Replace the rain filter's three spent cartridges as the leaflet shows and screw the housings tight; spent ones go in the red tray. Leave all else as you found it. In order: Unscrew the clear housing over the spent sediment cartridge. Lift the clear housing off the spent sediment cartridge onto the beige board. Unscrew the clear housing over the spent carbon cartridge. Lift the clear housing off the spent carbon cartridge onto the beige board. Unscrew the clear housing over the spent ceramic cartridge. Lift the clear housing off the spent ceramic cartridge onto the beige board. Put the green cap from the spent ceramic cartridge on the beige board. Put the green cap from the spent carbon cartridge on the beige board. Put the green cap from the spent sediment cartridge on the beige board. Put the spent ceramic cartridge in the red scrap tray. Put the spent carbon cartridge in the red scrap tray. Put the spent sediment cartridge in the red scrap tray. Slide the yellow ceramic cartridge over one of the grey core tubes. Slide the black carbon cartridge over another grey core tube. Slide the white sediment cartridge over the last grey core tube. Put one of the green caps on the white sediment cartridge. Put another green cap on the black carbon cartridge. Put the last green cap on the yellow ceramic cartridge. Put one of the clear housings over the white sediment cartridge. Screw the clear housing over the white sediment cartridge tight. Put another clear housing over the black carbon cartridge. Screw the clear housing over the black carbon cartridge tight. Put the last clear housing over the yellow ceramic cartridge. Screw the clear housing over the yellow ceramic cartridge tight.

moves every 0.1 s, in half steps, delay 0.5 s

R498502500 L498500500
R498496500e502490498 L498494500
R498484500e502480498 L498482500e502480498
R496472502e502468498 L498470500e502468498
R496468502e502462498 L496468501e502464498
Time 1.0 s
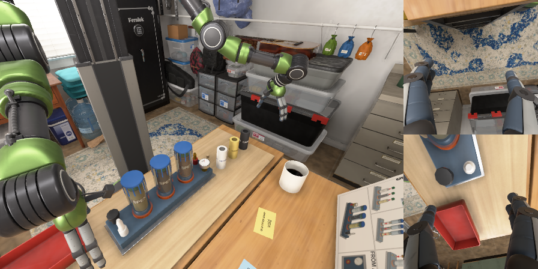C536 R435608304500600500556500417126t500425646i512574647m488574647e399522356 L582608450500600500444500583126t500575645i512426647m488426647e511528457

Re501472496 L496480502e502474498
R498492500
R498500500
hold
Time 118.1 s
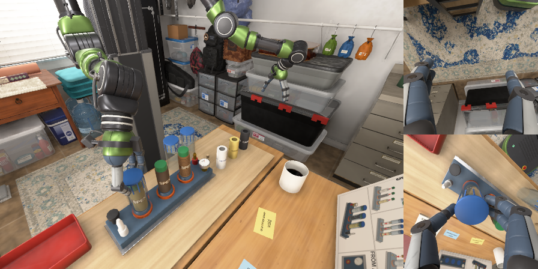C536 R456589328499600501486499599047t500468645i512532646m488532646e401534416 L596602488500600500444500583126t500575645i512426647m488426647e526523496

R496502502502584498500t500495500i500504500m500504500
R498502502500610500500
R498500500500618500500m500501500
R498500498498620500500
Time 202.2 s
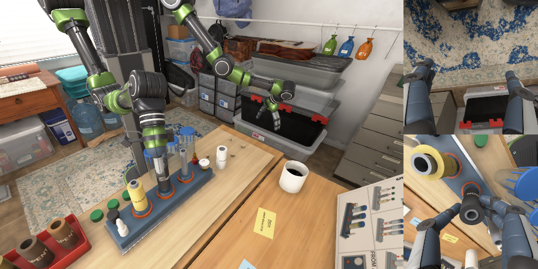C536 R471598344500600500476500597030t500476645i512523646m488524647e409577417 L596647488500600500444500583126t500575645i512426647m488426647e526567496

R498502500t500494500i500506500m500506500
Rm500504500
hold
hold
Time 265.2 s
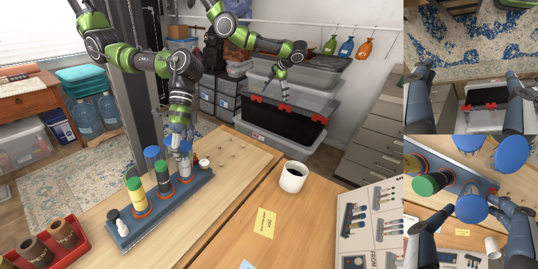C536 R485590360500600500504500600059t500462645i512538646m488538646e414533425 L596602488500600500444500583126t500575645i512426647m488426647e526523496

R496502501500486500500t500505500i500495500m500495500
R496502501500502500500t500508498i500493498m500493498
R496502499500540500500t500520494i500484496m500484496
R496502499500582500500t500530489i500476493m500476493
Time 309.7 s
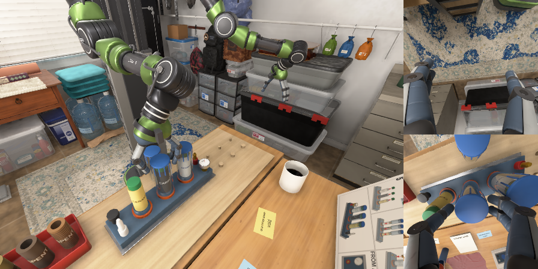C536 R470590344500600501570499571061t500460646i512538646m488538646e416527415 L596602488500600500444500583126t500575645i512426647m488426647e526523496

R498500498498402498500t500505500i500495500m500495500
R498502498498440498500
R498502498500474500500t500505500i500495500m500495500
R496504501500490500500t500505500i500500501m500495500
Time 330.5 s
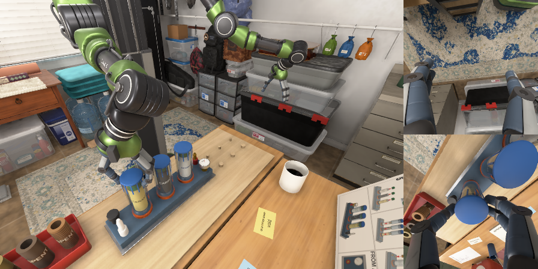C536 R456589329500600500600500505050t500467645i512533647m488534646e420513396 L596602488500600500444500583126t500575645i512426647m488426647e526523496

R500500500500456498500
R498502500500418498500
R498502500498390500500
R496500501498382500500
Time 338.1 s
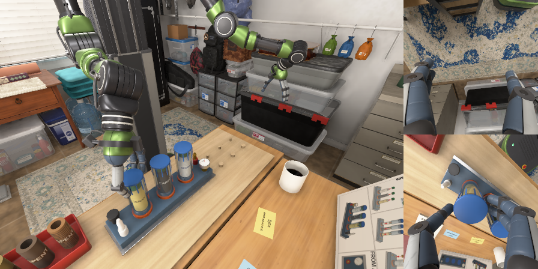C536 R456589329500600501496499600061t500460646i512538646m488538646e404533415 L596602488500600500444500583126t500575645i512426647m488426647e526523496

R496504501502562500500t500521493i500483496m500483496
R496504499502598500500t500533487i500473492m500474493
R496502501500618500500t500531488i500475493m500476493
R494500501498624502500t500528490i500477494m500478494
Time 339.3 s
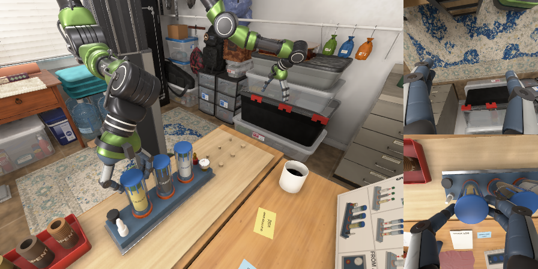C536 R456590329501600500577499563047t500468644i512532646m488532646e413524406 L596602488500600500444500583126t500575645i512426647m488426647e526523496

R496500502500500500500t500498500i500502500m500502500
R496502502500474500500t500497500i500503500m500503500
R498502500500436498500t500497500i500504500m500503500
R498502498500402498500t500497500i500503500m500503500
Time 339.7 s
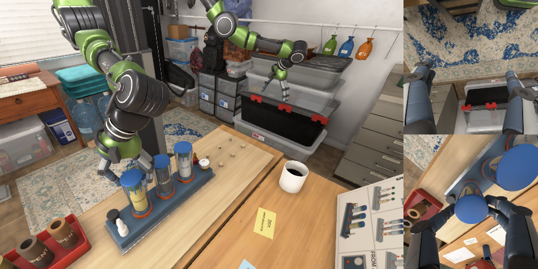C536 R456590329500600500600500509048t500468644i512533646m488532646e419515397 L596602488500600500444500583126t500575645i512426647m488426647e526523496

R498502498500386500500
R498502498498382500500t500498500
R498500500498380500500
R496500501498380500500t500498500
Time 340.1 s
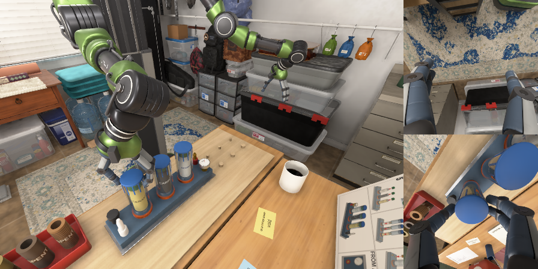C536 R456590329500600500598500521055t500464645i512536646m488536646e419516398 L596602488500600500444500583126t500575645i512426647m488426647e526523496

R496500499498382498500t500499501
R498502500498382498500
R498502500498382498500
R498502498498402498500t500505500i500495500m500495500
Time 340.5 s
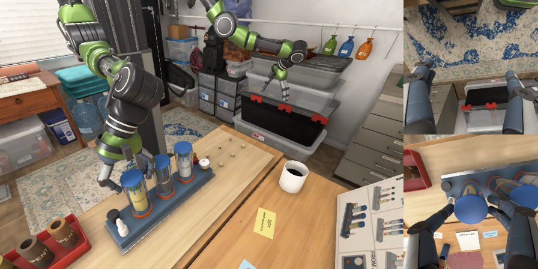C536 R456590329500600501566499575059t500462645i512538646m488538646e413525406 L596602488500600500444500583126t500575645i512426647m488426647e526523496

R498500498498442498500
R498500498498474500500t500505500
R496502501500490500500t500501500i500500501m500499500
R496502501500520500500t500508498i500493499m500494499
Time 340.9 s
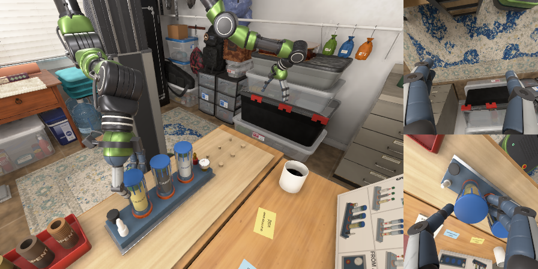C536 R456590329500600501496499600060t500461645i512538646m488538646e404533414 L596602488500600500444500583126t500575645i512426647m488426647e526523496

R494502501502564500500t500521494i500483497m500484497
R494502501500600500500t500533487i500473492m500473492
R496502501500616500500t500533487i500474493m500474493
R496500501498622500500t500532488m500474493
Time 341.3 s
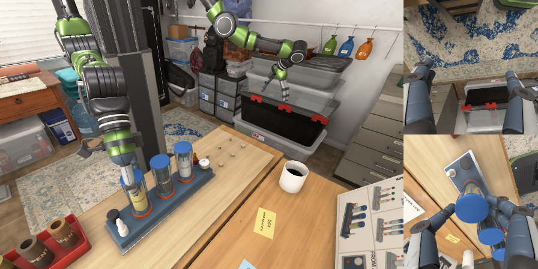C536 R457590329500600500461500592052t500465645i512535646m488534646e400534416 L596602488500600500444500583126t500575645i512426647m488426647e526522496

R496500502500624502500t500529490i500476494m500476494
R494500503500624502500t500527492i500478495m500478495
R496500502500624502500t500525492i500479495m500479495
R496500502500622502500t500524493i500480495m500480495
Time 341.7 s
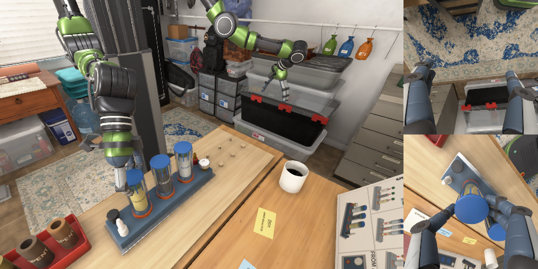C536 R456590328500600501501499600047t500468644i512532646m488532646e402533415 L596602488500600500444500583126t500575645i512426647m488426647e526523496

R496500502500622502500t500523494i500481496
R496498502500598502500t500512497i500490498m500490498
R496498502500556502500t500501500i500500501m500500501
Rt500499500i500501500m500501500
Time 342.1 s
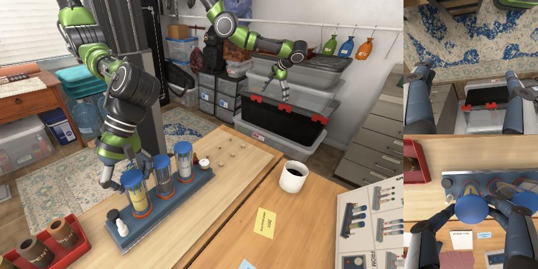C536 R456590328501600501571499570047t500468644i512533646m488532646e411527408 L596602488500600500444500583126t500575645i512426647m488426647e526523496

Rt500498500i500503500m500503500
Rt500497500i500503500m500503500
Rt500497500i500504500m500504500
hold
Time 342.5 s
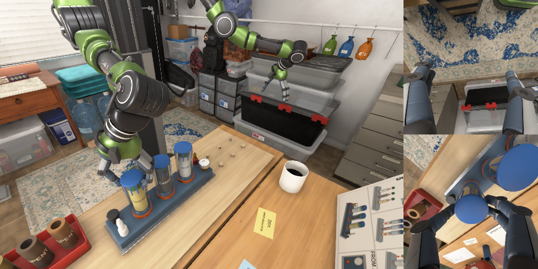C536 R456590329500600500600500509048t500467644i512533646m488532646e420515397 L596602488500600500444500583126t500575645i512426647m488426647e526523496

Rt500498500
Rt500498501
R498502500500492498500t500498501
R498502500500458498500
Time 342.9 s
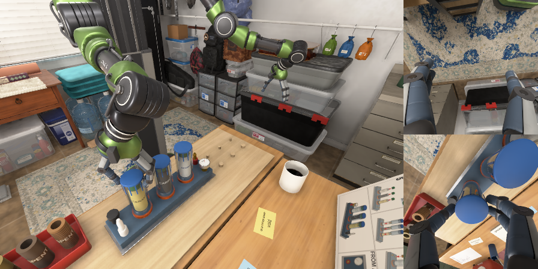C536 R456590329500600500600500505054t500464645i512536647m488536647e420513395 L596602488500600500444500583126t500575645i512426647m488426647e526523496

R496502501500418498500t500499500
R496502501500392500500
R496500501498382500500
R496500501498380500500
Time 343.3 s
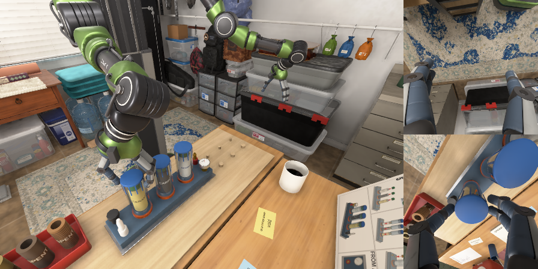C536 R456590329500600500600500506059t500462645i512538647m488538646e421513395 L596602488500600500444500583126t500575645i512426647m488426647e526523496

R496502501498380500500
R498502498498380500500
R498502500498380498500
R498500500498380498500
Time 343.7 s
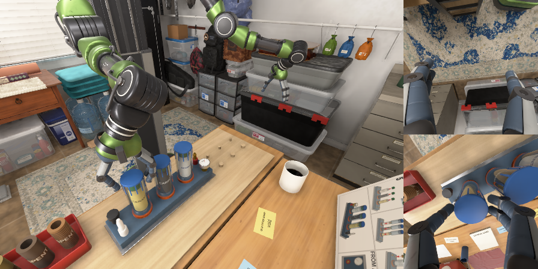C536 R456590329501600501579499561061t500461645i512538647m488538646e414523405 L596602488500600500444500583126t500575645i512426647m488426647e526523496

R498500500498388498500t500504500i500496500m500496500
R498502498498422498500t500505500i500495500m500495500
R496504499498460498500t500505500i500495500m500495500
R498504498500484500500t500505500i500495500m500495500
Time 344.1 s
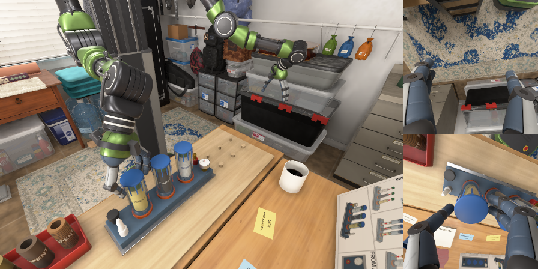C536 R456590329500600501515499599061t500460645i512538647m488538646e405532414 L596602488500600500444500583126t500575645i512426647m488426647e526523496

R496502501500502500500i500497500m500497500
R496502501500540500500t500515496i500488497m500488497
R496502501500582500500t500528490i500477494m500478494
R496502501500610500500t500532487i500474492m500474492
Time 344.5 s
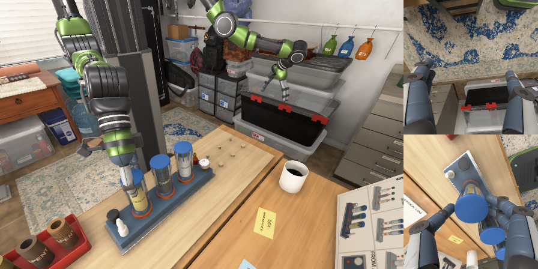C536 R456590329500600500463500593053t500465645i512535647m488534647e400534416 L596602488500600500444500583126t500575645i512426647m488426647e526522496

R496500501500622500500t500528490i500477494m500478494
R494500501500624500500t500527491m500477494
R494500503500624502500t500525492i500478495m500478495
R496500502500624502500t500524493i500479495m500479495
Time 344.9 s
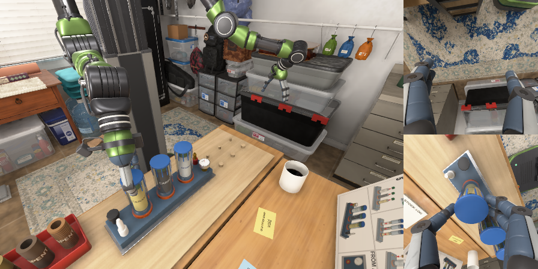C536 R456590329500600500483500598048t500468645i512533646m488532646e402534416 L596602488500600500444500583126t500575645i512426647m488426647e526522496

R496500502500624502500t500523493i500480495m500480495
R496500502500622502500i500481496m500481496
R496500502500616502500t500517496i500486497m500486497
R496498502500578502500t500506499i500495499m500495499
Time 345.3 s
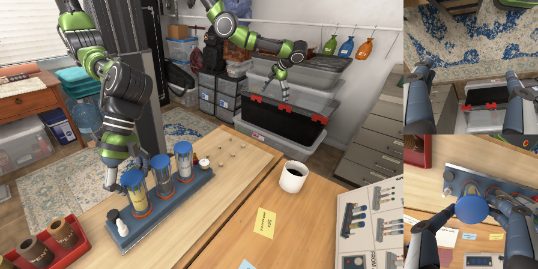C536 R456590328501600501548499588047t500468644i512533646m488532646e407530412 L596602488500600500444500583126t500575645i512426647m488426647e526523496

Rt500499500i500501500m500501500
R496500502500506500500t500498500i500502500m500502500
R496500502500490500500t500497500i500503500m500503500
R496502501500456498500t500497500i500504500m500504500
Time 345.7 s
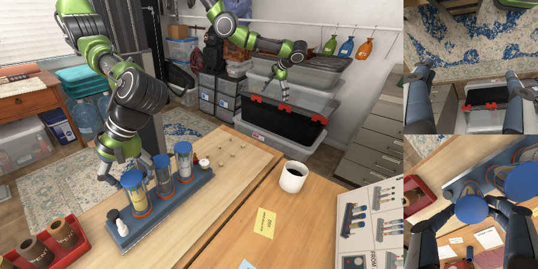C536 R456590329501600500596499530047t500468644i512532646m488532646e417520401 L596602488500600500444500583126t500575645i512426647m488426647e526523496

R498502500500418498500t500497500
R498502500500392500500
R498502500500382500500t500498500
R498502498498380500500
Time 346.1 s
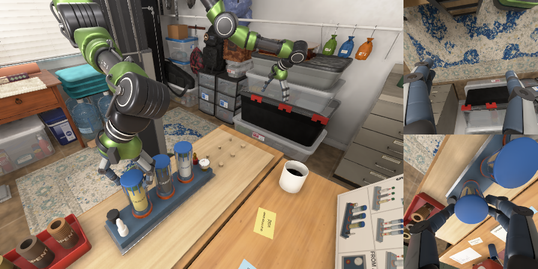C536 R456590329500600500600500506052t500465645i512535646m488534646e420513395 L596602488500600500444500583126t500575645i512426647m488426647e526523496

R496502501498380500500
R496500499498382500500
R498502500498382498500t500499501m500502501
R498502500498382498500
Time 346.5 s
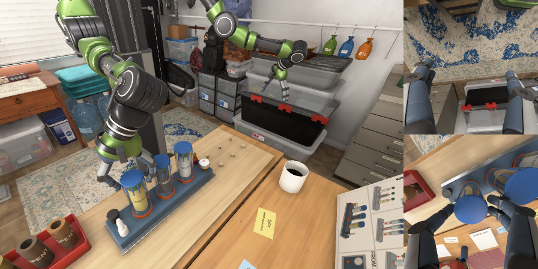C536 R456590329501600501584499554058t500463645i512537646m488537646e416521402 L596602488500600500444500583126t500575645i512426647m488426647e526523496

R498502500498388498500t500504500i500496500m500496500
R498500498498420498500t500505500i500495500
R498500496498458498500t500505500m500495500
Rt500505500i500495500m500495500
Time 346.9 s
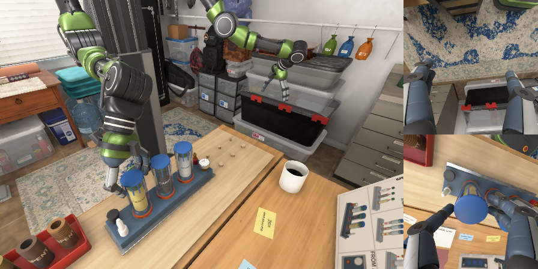C536 R456590329500600501515499599060t500461645i512538646m488538646e405532414 L596602488500600500444500583126t500575645i512426647m488426647e526523496

R496502501500502500500i500497500m500497500
R496502501500540500500t500517496i500486498m500487498
R494502501502582500500t500529490i500476494m500476494
R494502501500612500500t500532487i500474492m500474492
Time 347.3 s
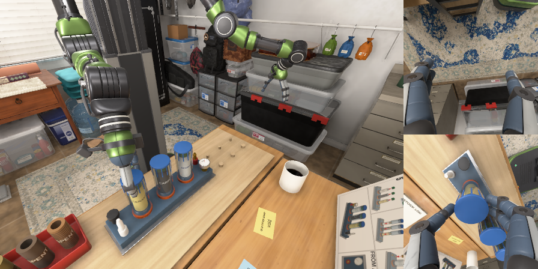C536 R456590329500600500464500593054t500464645i512535646m488535646e400534416 L596602488500600500444500583126t500575645i512426647m488426647e526523496

R494502501500622500500t500531489i500475493m500475493
R494500503498624502500t500527491i500478494m500478494
R494500503500622502500t500524492i500480495m500480495
R496500502500622502500t500522494i500481496m500482496
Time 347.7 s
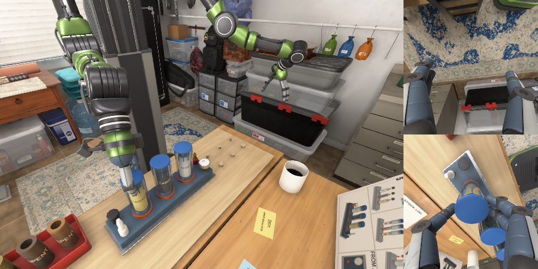C536 R456590329500600500475500597048t500468645i512533646m488533647e400534416 L596602488500600500444500583126t500575645i512426647m488426647e526522496

R496500502500622502500t500521494i500482496m500483496
R496500502500624502500i500483496
R496500502500616502500t500516497i500487498m500488498
R496498502500578502500t500505499i500496499m500496499
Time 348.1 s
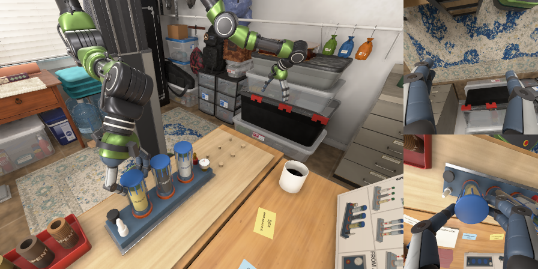C536 R456590328501600500556499583047t500468645i512533646m488532647e410528410 L596602488500600500444500583126t500575645i512426647m488426647e526523496

Rt500499500i500501500m500501500
R496500502t500498500i500502500m500502500
Rt500497500i500503500m500503500
Rt500497500i500504500m500504500
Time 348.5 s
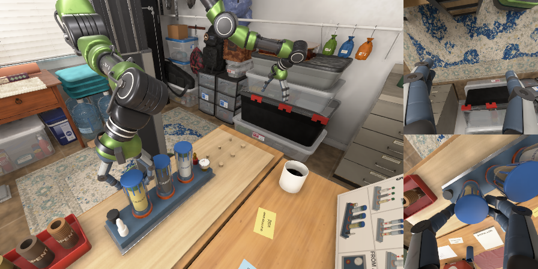C536 R456590329501600500596499529047t500468645i512533646m488532647e417519401 L596602488500600500444500583126t500575645i512426647m488426647e526523496

Rt500496500i500504500m500505500
Rm500503500
Ri500501500
hold
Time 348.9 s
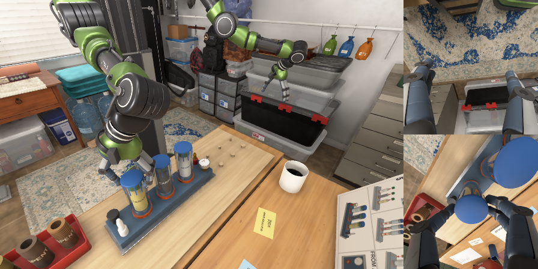C536 R456590329500600500600500505053t500465645i512535646m488535647e421513395 L596602488500600500444500583126t500575645i512426647m488426647e526523496

R498500500500478498500
R498500500500438498500
R496502501500402498500
R496502501498384500500
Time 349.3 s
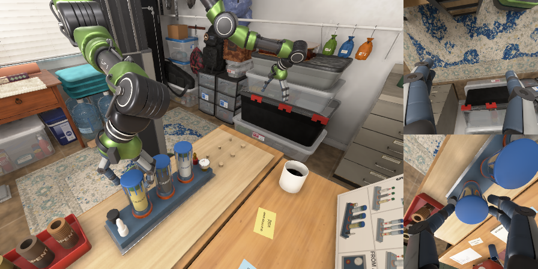C536 R456590329500600500600500505060t500462645i512538646m488538647e421512395 L596602488500600500444500583126t500575645i512426647m488426647e526523496

R496502501498380500500
R496502501498380500500
R498502500498380500500
R496502501498380500500
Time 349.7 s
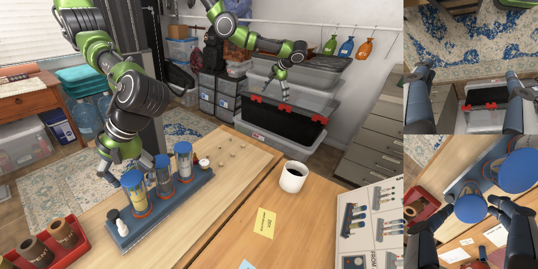C536 R456590329501600501596499528060t500461645i512538646m488538647e419516398 L596602488500600500444500583126t500575645i512426647m488426647e526523496

R498502500498380498500
R498500500498380498500
R498500498498402498500t500505500i500495500m500495500
R496502499498442498500
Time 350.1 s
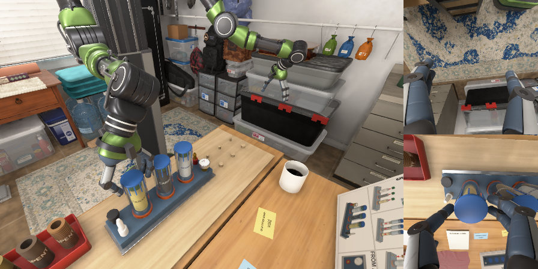C536 R456590328500600501551499586060t500461645i512538646m488538647e411527409 L596602488500600500444500583126t500575645i512426647m488426647e526523496

R496502499500474500500i500495500m500495500
R496504501500492500500t500504500i500500501m500495500
R496502501500520500500t500509499i500493499m500493499
R496502501500562500500t500523494i500481496m500482496
